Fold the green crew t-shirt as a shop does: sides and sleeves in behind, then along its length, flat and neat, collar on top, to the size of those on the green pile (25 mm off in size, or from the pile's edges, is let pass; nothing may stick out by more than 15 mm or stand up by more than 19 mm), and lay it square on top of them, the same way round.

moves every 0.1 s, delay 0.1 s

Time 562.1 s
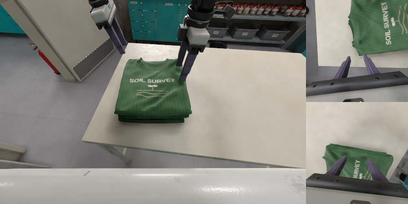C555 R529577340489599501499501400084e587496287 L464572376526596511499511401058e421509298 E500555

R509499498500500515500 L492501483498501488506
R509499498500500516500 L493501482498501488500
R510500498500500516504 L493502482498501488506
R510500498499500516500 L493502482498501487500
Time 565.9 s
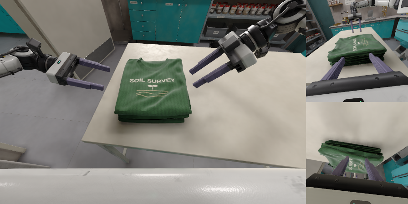C555 R537577330441580501499500400056e620513268 L451581337594534499499500400099e371538267 E500555

R491501492500499484492
R491501492500500483500
R492501491500500483492
R491501491500500484500
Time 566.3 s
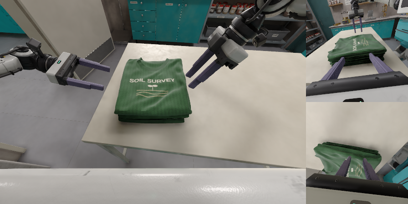C555 R533577326463593501499500400040e610503274 L451581337594534499499500400099e371538267 E500555

R492501492500500485495
R493501493500500487500
R494502493500500489500
R496504495500500492500
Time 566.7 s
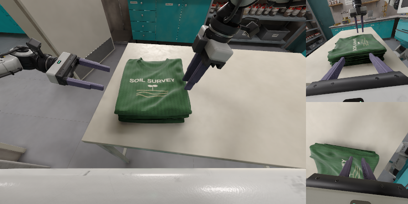C555 R530578323484599501499500400035e599494279 L451581337594534499499500400099e371538267 E500555

R498506496499500494500
R499509497499500496500
R499513498500500497497
R499515498500500498500
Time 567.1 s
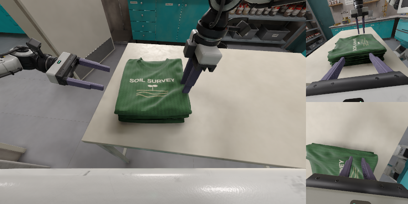C555 R529581321493600500499500400035e594493281 L451581337594534499499500400099e371538267 E500555

R499513498
R500510499500500499500
R500507500
hold
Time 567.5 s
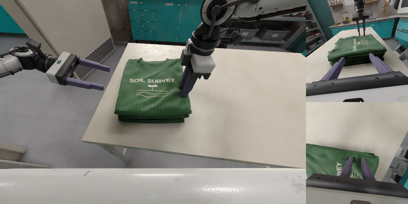C555 R529586321495600500499500400032e592495283 L451581337594534499499500400099e371538267 E500555

hold
hold
R500501500
R500502500
R500504500501499500500
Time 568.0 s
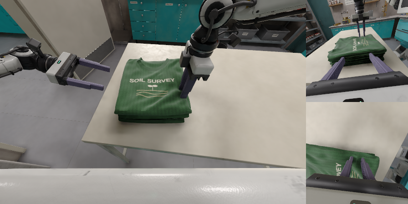C555 R529587321495600500499500400032e592495283 L451581337594534499499500400099e371538267 E500555

R500504501
R500504500
R500504500
R500504500
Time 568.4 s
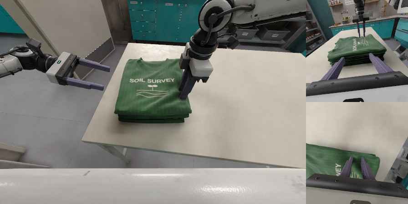C555 R529588321495600501500501400032e593495283 L451581337594534499499500400099e371538267 E500555

R500504500
R500504500
R500504500e498499501
R500505500e498499501
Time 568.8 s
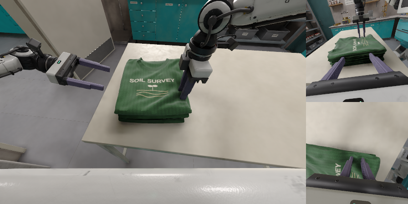C555 R529589321495600501500501400032e592495284 L451581337594534499499500400099e371538267 E500555

R500506500e498501501
R500500500
hold
hold
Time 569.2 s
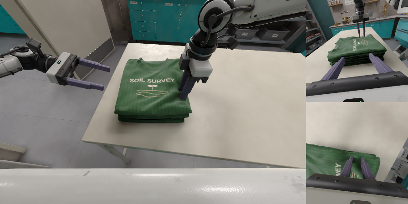C555 R529588321495600501500501400032e592495283 L451581337594534499499500400099e371538267 E500555

R500502500
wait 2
R501499500499501500500
R501496500
R500493500
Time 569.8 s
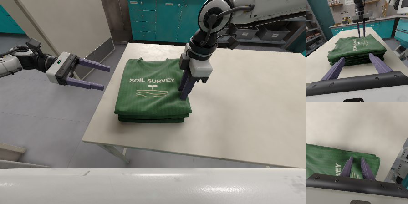C555 R529588321495600500499500400032e592494283 L451581337594534499499500400099e371538267 E500555

R500490500
R500489500
R500489500
R500489500
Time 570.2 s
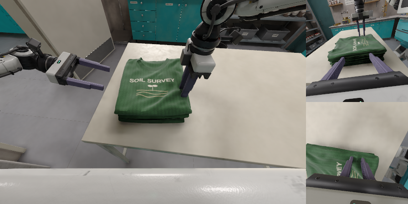C555 R529584321495600500499500400032e593493282 L451581337594534499499500400099e371538267 E500555

R500490501
R500491500499500500500
R500493500
R500496500
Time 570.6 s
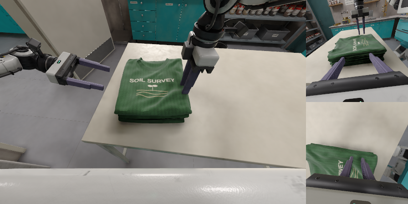C555 R529579321495600499499499400032e593492281 L451581337594534499499500400099e371538267 E500555

hold
hold
hold
R500500505501500500500
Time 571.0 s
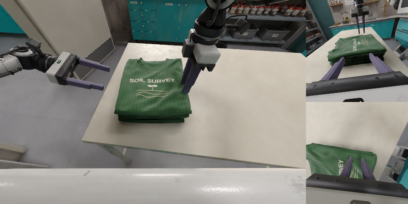C555 R529579321495600499499499400032e593492281 L451581337594534499499500400099e371538267 E500555

R500499511
R500500517
R500500521
R501501522
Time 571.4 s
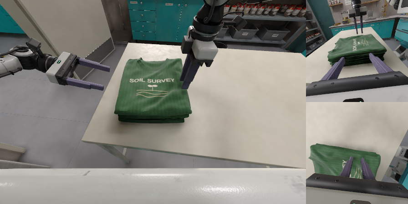C555 R529579326495600500499500400032e591493282 L451581337594534499499500400099e371538267 E500555

R501501519
R501501515
R501502513
R500504510
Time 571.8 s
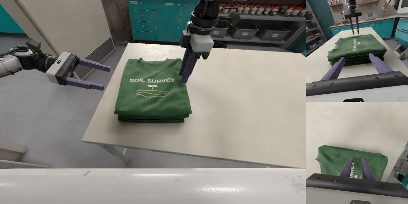C555 R530579335495600500499500400032e588496286 L451581337594534499499500400099e371538267 E500555

R500505508
R501505506
R501507504
R500508502
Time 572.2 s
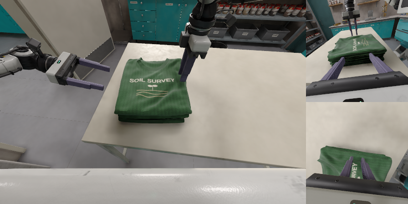C555 R530582338495600500499500400032e587497288 L451581337594534499499500400099e371538267 E500555

R500508500
R500508500
R500508500
R499507500
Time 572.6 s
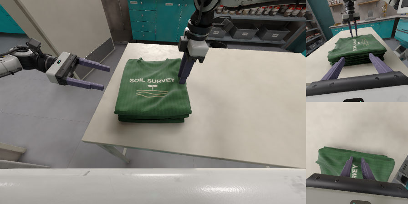C555 R530585338495600500499500400032e587499289 L451581337594534499499500400099e371538267 E500555

R499505500
R500503500
hold
hold
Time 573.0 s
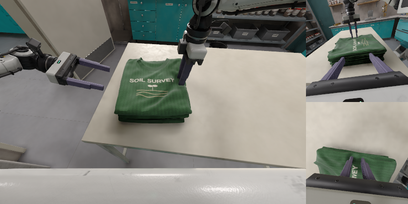C555 R530587338495600500499500400032e587499289 L451581337594534499499500400099e371538267 E500555

hold
R500501500
R500503499
R501504499
R501504500
R500504500
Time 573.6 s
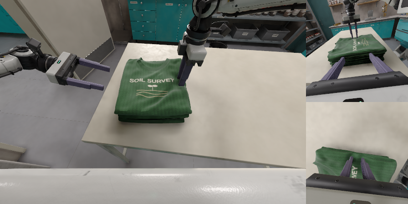C555 R530588338495600500499500400032e587500289 L451581337594534499499500400099e371538267 E500555

R500504500
R500504500
R500504500
R500505500
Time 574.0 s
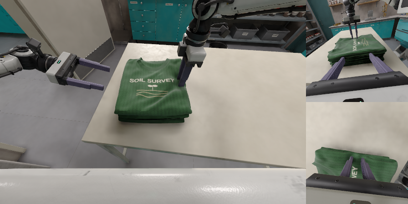C555 R530589338495600500499500400032e587500289 L451581337594534499499500400099e371538267 E500555

hold
R500500500
hold
R500502500
hold
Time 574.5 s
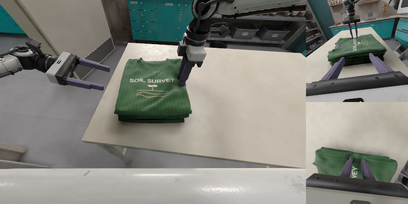C555 R530589338495600500499500400032e587500289 L451581337594534499499500400099e371538267 E500555

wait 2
R500501500
R500498500
R501494499
R501489500
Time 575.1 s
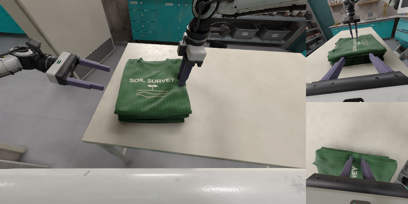C555 R530587338495600500499500400032e587500289 L451581337594534499499500400099e371538267 E500555

R500487500
R499486500
R500487500
R500488500
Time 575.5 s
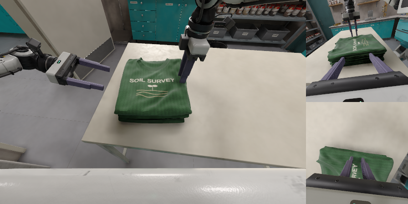C555 R530581338495600500499500400032e587497288 L451581337594534499499500400099e371538267 E500555

R500491500
R500495500
hold
hold
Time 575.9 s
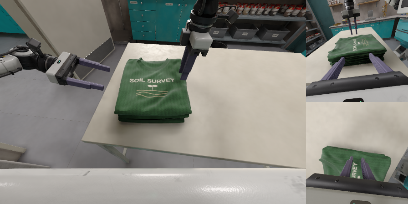C555 R530579338495600500499500400032e587497287 L451581337594534499499500400099e371538267 E500555

hold
R499500508
R499499517501499500500
R499500526
R499500533502500500500
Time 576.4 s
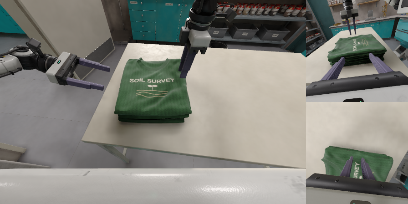C555 R530579343495600501500501400032e584499290 L451581337594534499499500400099e371538267 E500555

R500501535
R500500533502500500500
R499501528502500500500
R499501523
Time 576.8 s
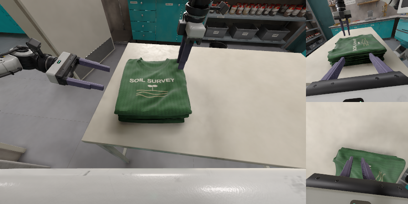C555 R530579357494600502499502400032e575504295 L451581337594534499499500400099e371538267 E500555

R500502519
R500503517
R500505513
R499506510
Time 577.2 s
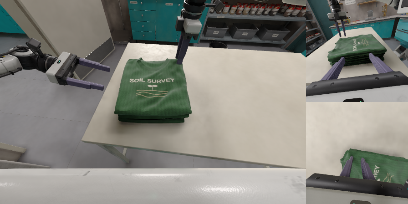C555 R530580366494600503499503400032e569509298 L451581337594534499499500400099e371538267 E500555

R500506506
R500506503
R500507501
R500508500
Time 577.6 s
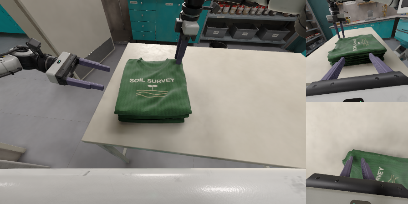C555 R530583368495600503499503400032e568511299 L451581337594534499499500400099e371538267 E500555

R500508500
R501507500
R501506500
R500504500
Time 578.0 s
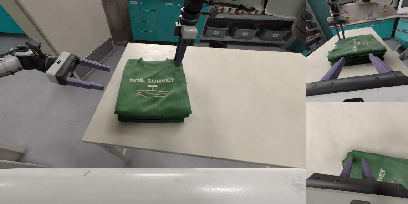C555 R530586368495600503499503400032e568512299 L451581337594534499499500400099e371538267 E500555

hold
R500501500
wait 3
R500501500
R500503500
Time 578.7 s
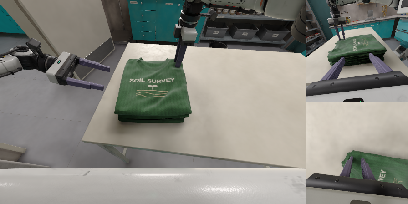C555 R530587368495600503499503400032e568513299 L451581337594534499499500400099e371538267 E500555

R501505500501501500500
R501504500
R500503500500500500500
R500504500
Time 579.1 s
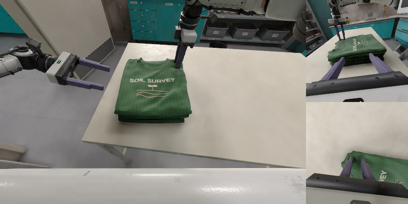C555 R530588368495600504498504400032e569513299 L451581337594534499499500400099e371538267 E500555

R500505500
hold
R500505500
R500506500
R500500500
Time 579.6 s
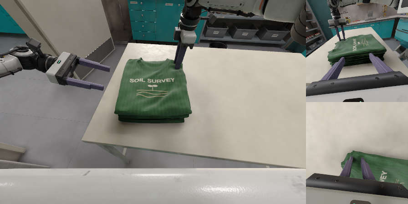C555 R530589368495600504499504400032e569513300 L451581337594534499499500400099e371538267 E500555

hold
hold
hold
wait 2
R501498500
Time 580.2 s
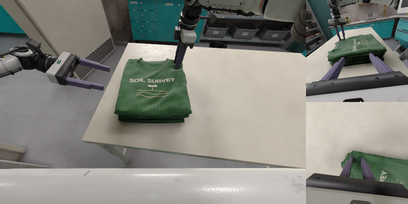C555 R530589368495600504499504400032e569513300 L451581337594534499499500400099e371538267 E500555

R501493500
R500489500
R500487500
R500487500
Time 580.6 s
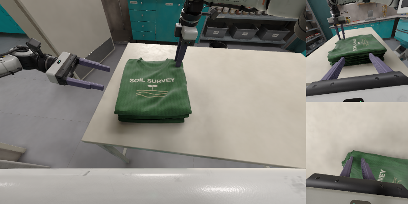C555 R530584368495600504499504400032e569511299 L451581337594534499499500400099e371538267 E500555

R500487500
R500488500
R500491500
R500495500
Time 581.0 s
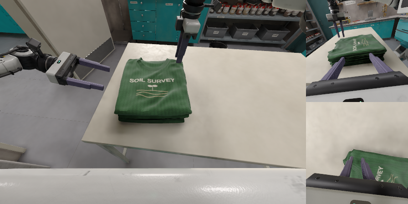C555 R530580368495600504499504400032e568510298 L451581337594534499499500400099e371538267 E500555

hold
hold
hold
R500500495499500499500
R500499489499500499495
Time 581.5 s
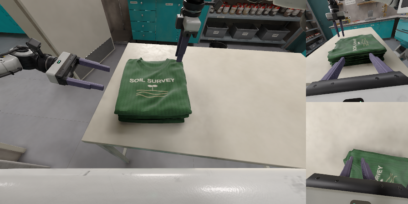C555 R530579367495600504499504400032e568509298 L451581337594534499499500400099e371538267 E500555

R500499482499500500500
R500499475499500500490
R500500470499500500500
R500500467498500500497
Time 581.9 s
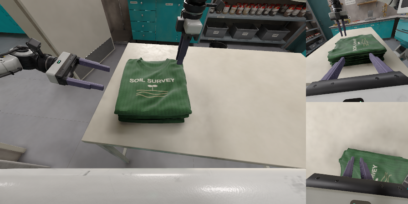C555 R530579360496600503499503400022e574505296 L451581337594534499499500400099e371538267 E500555

R500500467
R500499469498500501497
R500499471
R500500472
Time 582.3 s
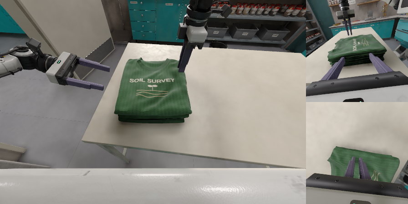C555 R530578344495600501499501400016e585499289 L451581337594534499499500400099e371538267 E500555

R500500474
R500500477499500500497
R500500478
R500502479e506493492
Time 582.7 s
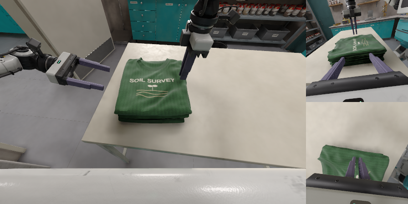C555 R529578334495600501499501400013e589497286 L451581337594534499499500400099e371538267 E500555

R500503480
R500504481
R500504486499500500500
R500505490
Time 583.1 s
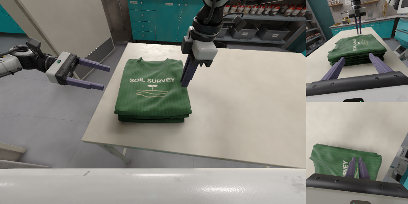C555 R529580324495600500499500400013e593494282 L451580337594534499499500400099e371538267 E500555

R500507494
R500509497
R500511499
R500511499
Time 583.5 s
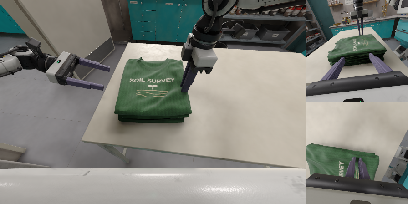C555 R529583322495600500499500400013e593495283 L451580337594534499499500400099e371538267 E500555

R500508499500500500497
R500505500
R501503500
hold
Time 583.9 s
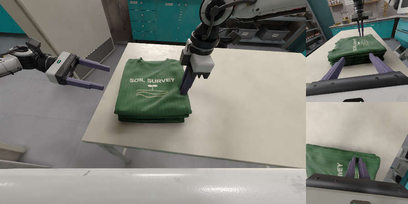C555 R529586322495600500499500400013e593496284 L451580337594534499499500400099e371538267 E500555

R500500500500500500509
hold
hold
hold
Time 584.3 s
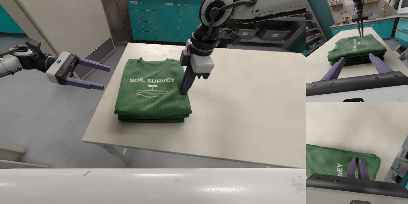C555 R529586322495600500499500400012e593496284 L451580337594534499499500400099e371538267 E500555

hold
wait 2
R500502500
R500504500
R500505500
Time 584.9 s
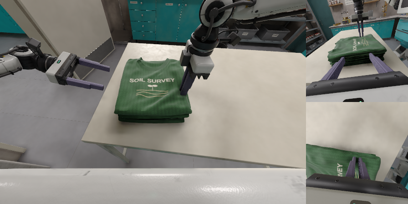C555 R529587322495600500499500400012e593496284 L451580337594534499499500400099e371538267 E500555

R500504500
R500504500
R500504500
R500504500
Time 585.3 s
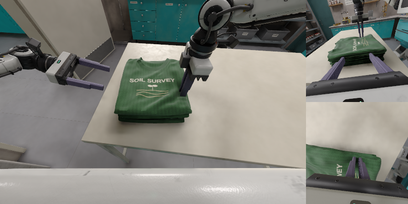C555 R529588322495600500499500400012e593497284 L451580337594534499499500400099e371538267 E500555

R500504500
R500505500
hold
R501506500
R501507500
R500500500
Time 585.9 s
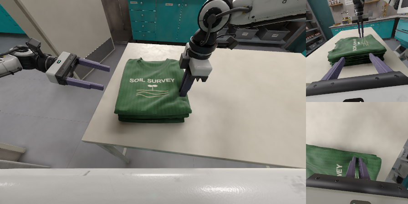C555 R529589322495600500499500400012e593497285 L451580337594534499499500400099e371538267 E500555

hold
hold
hold
hold
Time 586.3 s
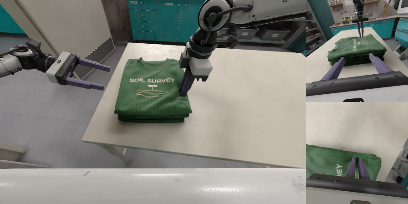C555 R529589322495600500499500400012e593497284 L451580337594534499499500400099e371538267 E500555

hold
R501500500
R501497500
R501494500
R500491500501500501500
R500488500
